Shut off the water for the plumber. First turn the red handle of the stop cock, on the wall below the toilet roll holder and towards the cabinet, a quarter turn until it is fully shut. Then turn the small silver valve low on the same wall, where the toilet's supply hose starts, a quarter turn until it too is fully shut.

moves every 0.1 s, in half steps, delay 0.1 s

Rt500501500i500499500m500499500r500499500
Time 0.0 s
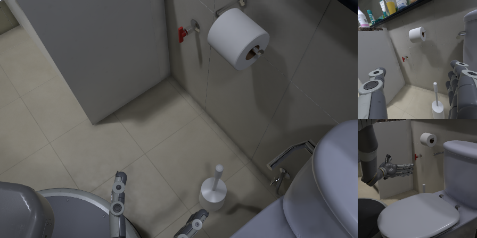C562 R482668289540507591588524459152t500408676i530590678m500590678r470590678e473580178

R500498504499494498500t500509500i500491500m500491500r500491500
R500498511497486493500t500512500i500488500m500488500r500488500
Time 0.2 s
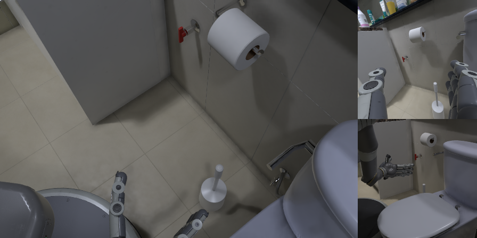C562 R482668289540507591588524459152t500409676i530589678m500589678r470589678e473580177

R502496516496478489500t500511499i500489499m500489499r500489499
R502496523494472485500t500508499i500490499m500490499r500490499
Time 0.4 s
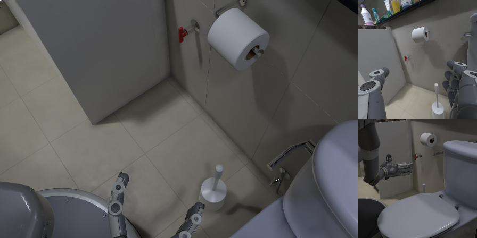C562 R482668291534507594592520465138t500418677i530579679m500579679r470579679e474578179

R502496527493466481500t500507500i500489500m500489500r500489500
R504494531493462481500t500506500i500488500m500488500r500488500
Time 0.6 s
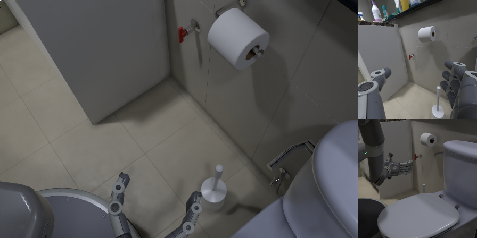C562 R482668294523508597596513476127t500422676i530573678m500573678r470573678e477574184

R502492533492458480500t500507500i500488500m500488500r500488500
R502492533491456478500t500507499i500488500m500488500r500488500
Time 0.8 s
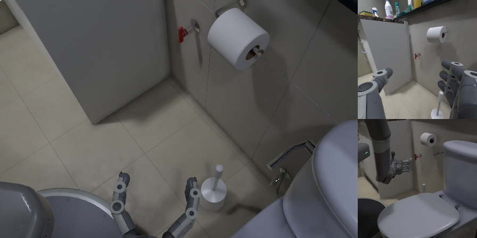C562 R482667297509509599599506491116t500426676i530566678m500566678r470566678e480570190

R502492533492458480500t500508499i500488500m500488500r500488500
R503494535494458479500t500509500i500488500m500488500r500488500
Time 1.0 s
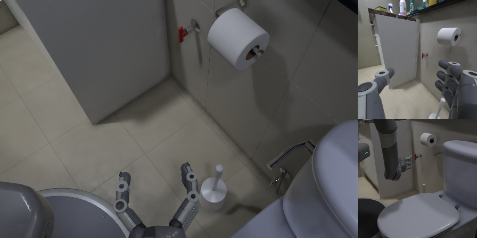C562 R482666301493513599600497508105t500430676i530558678m500558678r470558678e483565198

R501494536494458479500t500510500i500488500m500488500r500488500
R501494536494458479500t500511500i500488500m500488500r500488500
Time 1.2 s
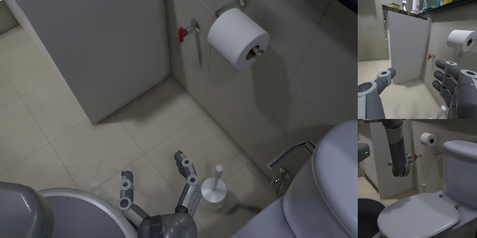C562 R482666305478516596597489524093t500435676i530551678m500551678r470551678e485562205

R499494537494458479500t500511500i500488500m500488500r500488500
R499494537494458479500t500511500i500488500m500488500r500488500e512478575
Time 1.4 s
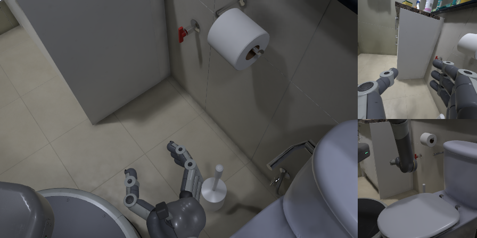C562 R481665309464521591590482539079t500441676i530544678m500544678r470544678e487560212

R499494537496458478500t500510500i500488500m500488500r500488500e510480574
R499494537496458478500t500512500i500488500m500488500r500488500e508484570
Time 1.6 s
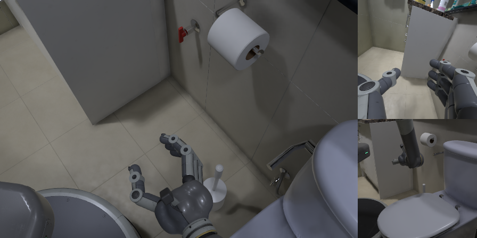C562 R481665313452526584581476554066t500447676i530536678m500536678r470536678e489557220

R498496537496458478500t500512500i500495500m500495500r500495500e505488569
R498496539496458478500t500512500i500496500m500496500r500496500e504490569
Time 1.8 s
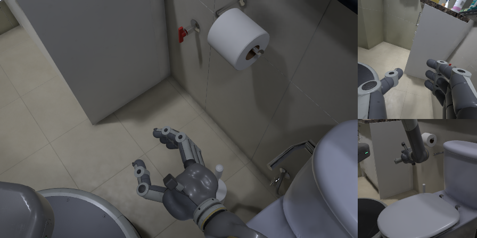C562 R481664316441532575569471567052t500453676i530529678m500529678r470529678e490555228

R498496539496458478500t500512500i500498500m500498500r500498500e502492570
R496496540496460478500t500512500e500492571
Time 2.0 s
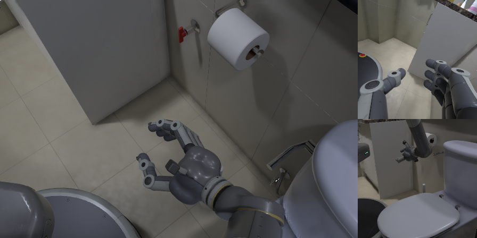C562 R480664321433538564554467577044t500460676i530528678m500528678r470528678e490554236

R497498542498460477500t500503499i500497500m500497500r500497500e498494572
R497500542498458477500t500509497i500494498m500494498r500494498
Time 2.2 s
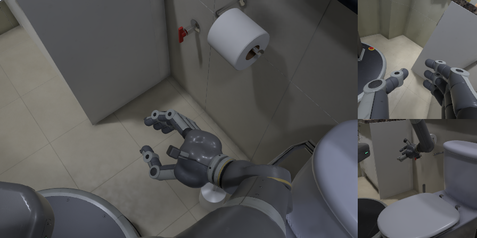C562 R480664325428545552539464585037t500467676i530527678m500527678r470527678e490553243

R495500543498458477500t500503500i500499500m500499500r500499500
R494500545497458475500t500510498i500497499m500497499r500497499
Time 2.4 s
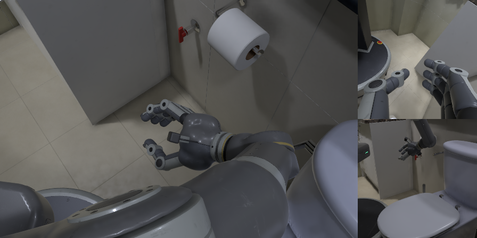C562 R479664329424552540521462590030t500470675i530524677m500524677r470524677e490553251

R494502545497458475500t500501501i500503501m500503501r500503501
R494504545498460477500
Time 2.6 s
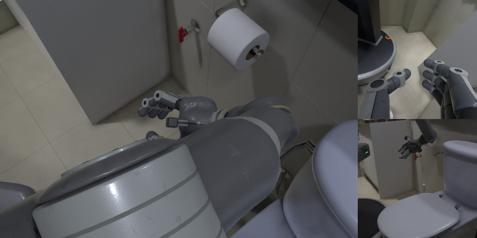C562 R479664334424559526503462593027t500473675i530524677m500524677r470524677e489553259

R493504543499460477500
R494506545499460475500
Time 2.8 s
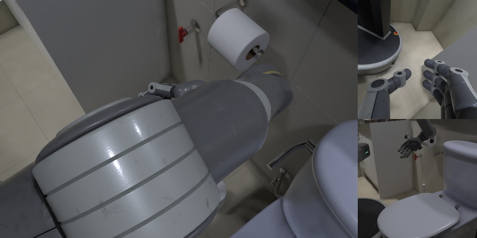C562 R479665338426566514485463592030t500472675i530526678m500526678r470526678e487553267

R492506546499460475500
R490508547499460475500
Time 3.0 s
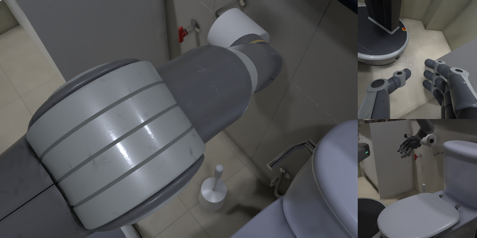C562 R478666343431573503468466588031t500472675i530526678m500526678r470526678e485553274

R491508549501460474500
R491508549501458474500
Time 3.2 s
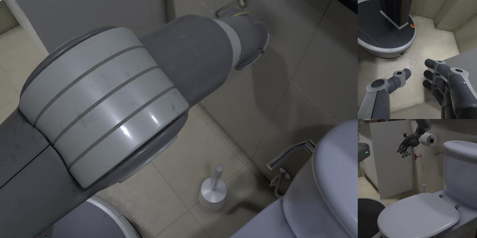C562 R477667348439579492451470582031t500472676i530526678m500526678r470526678e482554282

R490510547501458474500
R489512549502460473500
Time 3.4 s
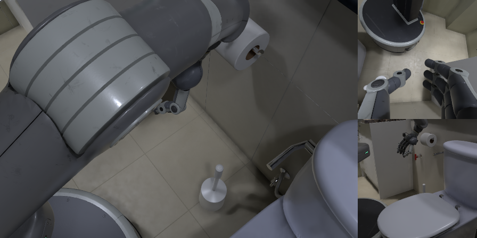C562 R477668353449584483436475573031t500472676i530526678m500526678r470526678e478554289

R491512549502460473500
R490512547502460473500
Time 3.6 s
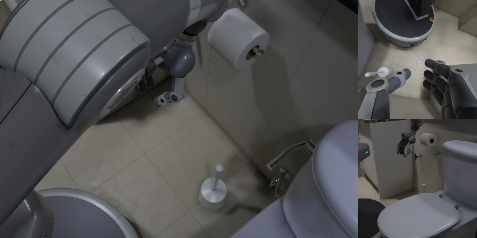C562 R476670359460589477424482562031t500472676i530526678m500526678r470526678e474554296

R490514547502460471500
R491514549502460471500
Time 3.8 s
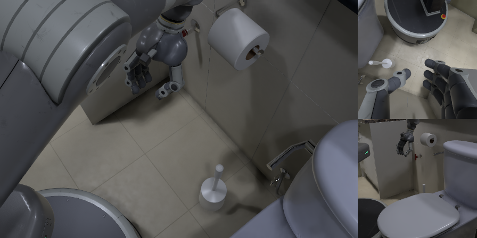C562 R475671364473592472413490549031t500472676i530526678m500526678r470526678e469555302

R491514549502462473500
R492514546502462473500
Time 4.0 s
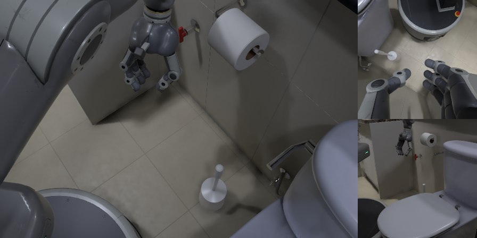C562 R475673369487594470406499535031t500472676i530526678m500526678r470526678e464555308

R493516548504460471500
R491518549504460471500
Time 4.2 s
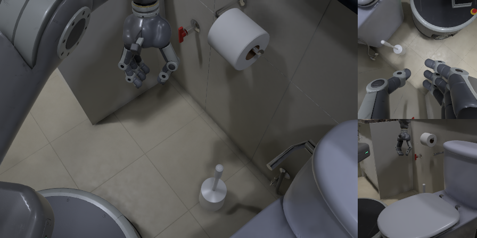C562 R474674375502595470403508521031t500472676i530526678m500526678r470526678e459556312

R493518548504462471500
R493520548504462471500
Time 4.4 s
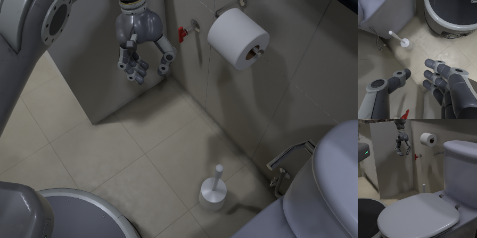C562 R474676380516595472402519506031t500472676i530526678m500526678r470526678e453557317

R493520548504460471500
R493522548506460472500
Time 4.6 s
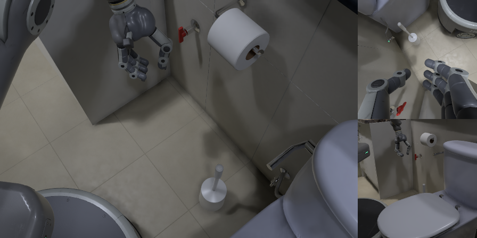C562 R474679386530592476405529492031t500472676i530526678m500526678r470526678e447558321

R495522547507462474500
R496524549507462474500
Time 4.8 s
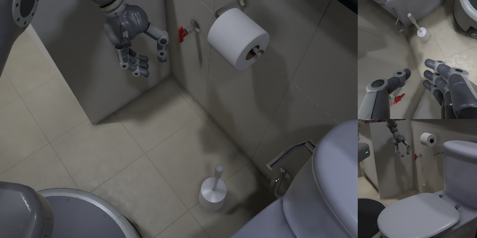C562 R473681392543589484410539479031t500472676i530526678m500526678r470526678e442559324

R493526552507458474500
R493524552507458474500
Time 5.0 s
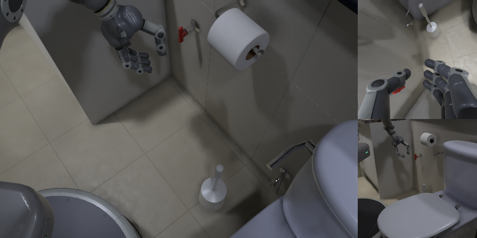C562 R473683398553584493419548467031t500472676i530526678m500526678r470526678e437560327

R494524552508458476500
R494528552506458478500
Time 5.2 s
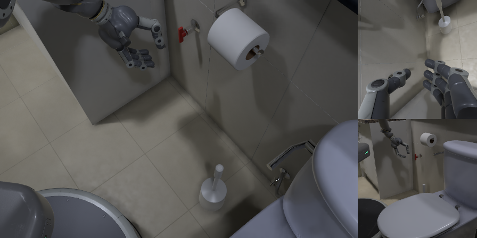C562 R472686404561579503430556456031t500472676i530526678m500526678r470526678e432562330

R495526547505462479500
R496522538504468483500
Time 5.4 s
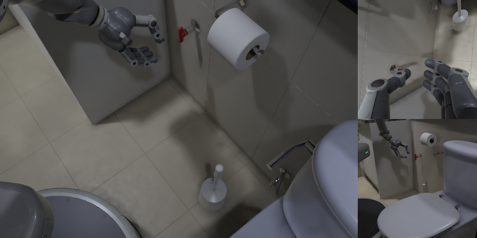C562 R472689411566574515443562447031t500472676i530526678m500526678r470526678e428565332

R498514529504474488500
R501510519503482490500
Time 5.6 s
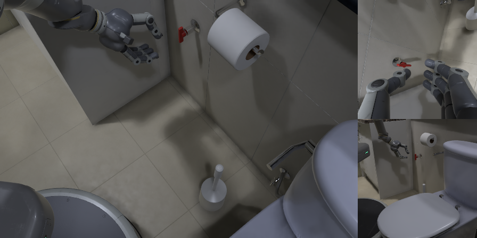C562 R472690415568569523453566442031t500472676i530526678m500526678r470526678e424567334

R500508511502490495500
hold
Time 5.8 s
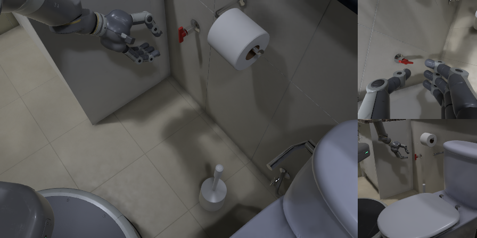C562 R471691417569567527458568439031t500472676i530526678m500526678r470526678e423569335

hold
R501500497500500500500
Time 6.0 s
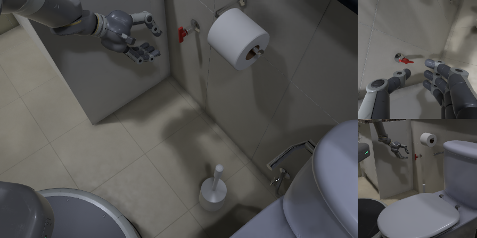C562 R471692417569567528459568439031t500472676i530526678m500526678r470526678e422569335

hold
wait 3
R518508525
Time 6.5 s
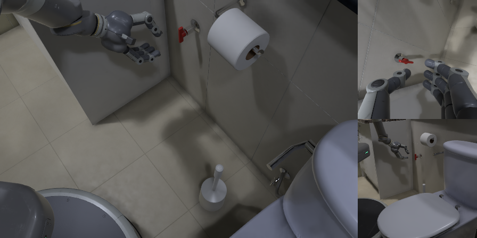C562 R472692417569567528459568439031t500472676i530526678m500526678r470526678e423569335

R536518548
R545526553
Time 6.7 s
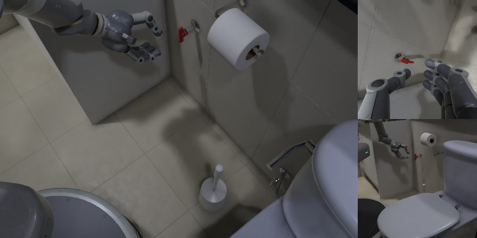C562 R473692419569567528459568439031t500472676i530526678m500526678r470526678e423571335

R541524550
R539524539
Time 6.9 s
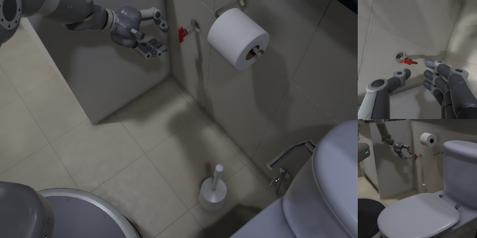C562 R478695425569567528458568439031t500472676i530526678m500526678r470526678e426578337

R538522521
R532512500
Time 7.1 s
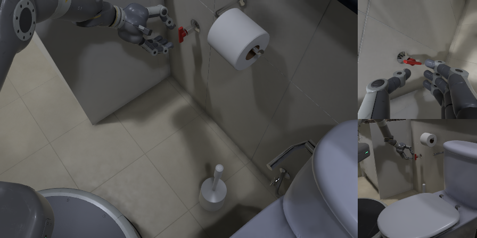C562 R483698430569567527458568439031t500472676i530526678m500526678r470526678e428584338

R526504483
R522496474
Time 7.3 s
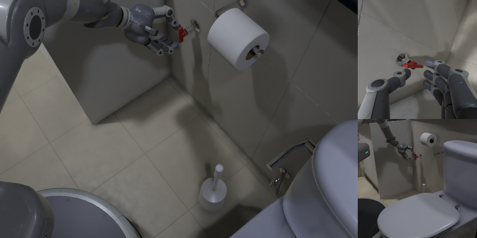C562 R486700430569567528458568439031t500472676i530526678m500526678r470526678e430587338

R525496466
R528502463
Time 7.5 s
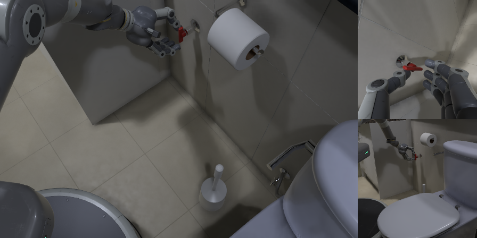C562 R487699429568567529459568439032t500471676i530526678m500526678r470526678e430584338

R531512464
R526524468
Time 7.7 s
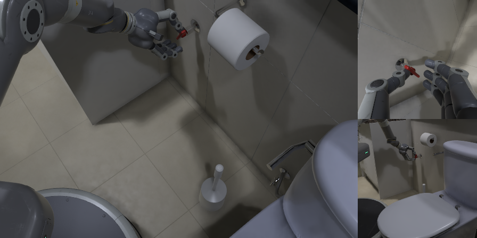C562 R489699426568567530460568439033t500469676i530526678m500526678r470526678e431582337

R521530472t500503500
R514532482t500505500
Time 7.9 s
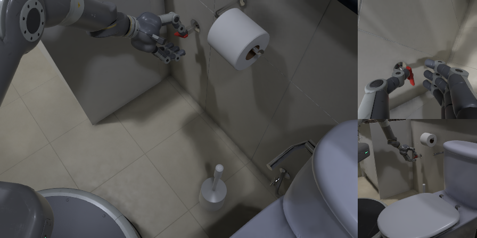C562 R491700423569566530460568439035t500468676i530526678m500526678r470526678e432582337

R510530487
R505524491t500508499
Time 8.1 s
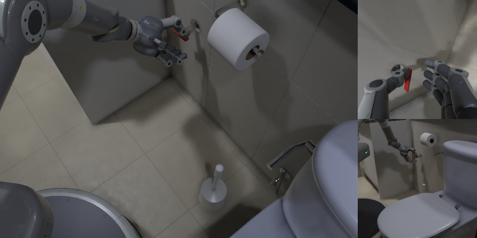C562 R492702422569566530460569439036t500467676i530526678m500526678r470526678e432583337

R503518492
R501502491t500510499
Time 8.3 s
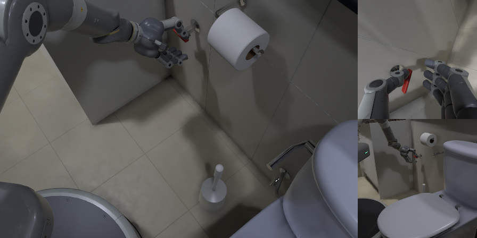C562 R492703422569566530460569440036t500467677i530526678m500526678r470526678e432584337

R502486488t500510498
R503472475t500511498
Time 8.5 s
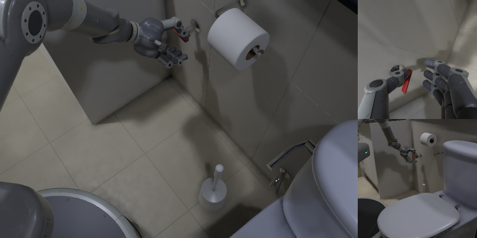C562 R492703421569566529460569440035t500467677i530526678m500526678r470526678e432583337

R508466460
R517470446t500499500e515444477
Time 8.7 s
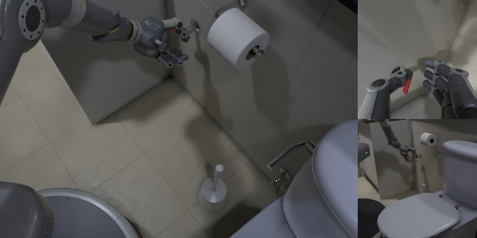C562 R493700419569567529459568439028t500475675i530526678m500526678r470526678e432579336

R522482442t500495501
R517492461
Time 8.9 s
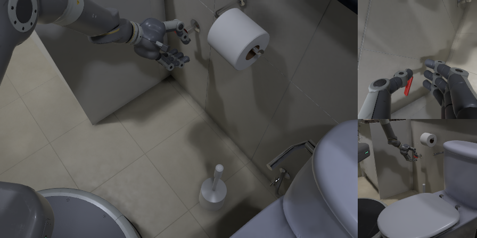C562 R494696413569567529459568439026t500477675i530526678m500526678r470526678e434573333

R506498487
hold
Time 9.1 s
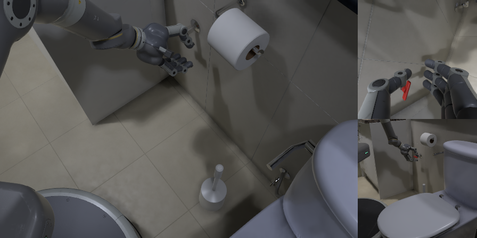C562 R496695408569567529459568439029t500473676i530526678m500526678r470526678e435569332

hold
R514504482494504496500t500499500
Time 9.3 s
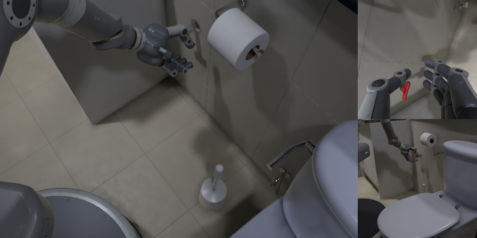C562 R496696408569567528459568439030t500472676i530526678m500526678r470526678e435569332

R528510463490506491500
R542516447484508487500
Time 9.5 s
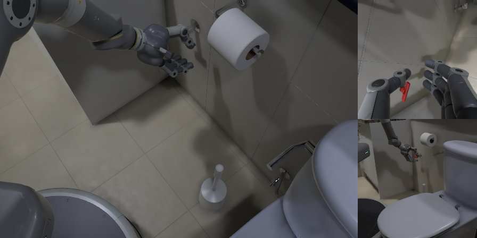C562 R498696407570567526459567439031t500472676i530526678m500526678r470526678e435570332

R550520435479512485500
R558522428475514486500
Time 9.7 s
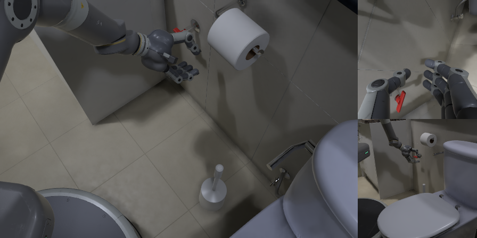C562 R502697401573565521460566436031t500472676i530526678m500526678r470526678e434571333

R563522424471514488500
R566522421470516490500
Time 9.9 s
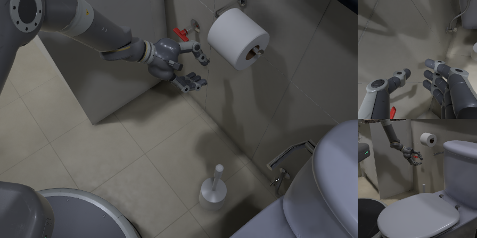C562 R508700393578562511460562432031t500471676i530526678m500526678r470526678e435575334

R563524419469518493500
R566522421468518495500
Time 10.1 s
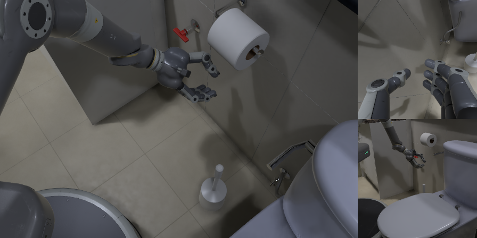C562 R516702383580560499458555427031t500471676i530526678m500526678r470526678e437579334

R566524421467518498500
R566524421468518500500
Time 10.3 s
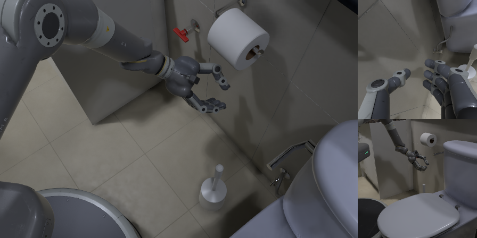C562 R523705374581558487454546424031t500471676i530526678m500526678r470526678e440583334

R566524421468518502500
R566522422467518504500
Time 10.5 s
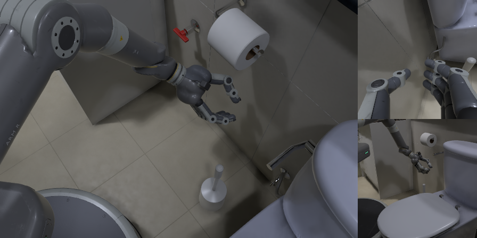C562 R530708365579555474449537422031t500471676i530526678m500526678r470526678e445589334

R563522426469518508500
R554520436475516508500
